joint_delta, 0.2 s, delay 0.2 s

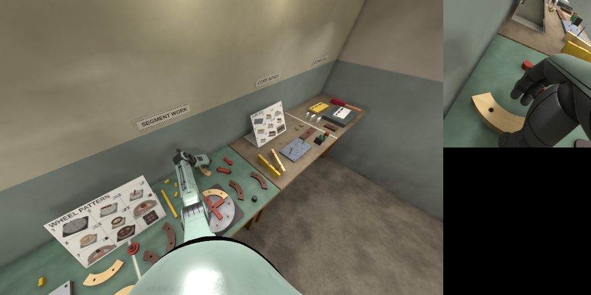R joints -12 33 58 -38 -75 90, 775 31 62, 22 5 -97, 36 -93 3, 57, tips 20 18 148, 31 94 150, 8 94 149, -14 48 79. Torso joints 763. Base. Head -9 45. Camera 110 -12 896, 70 -11 -71, -15 -99 0

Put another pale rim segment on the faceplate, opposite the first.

R504513416487558543487t500507500i500491500m500493500r500500500 B500500500
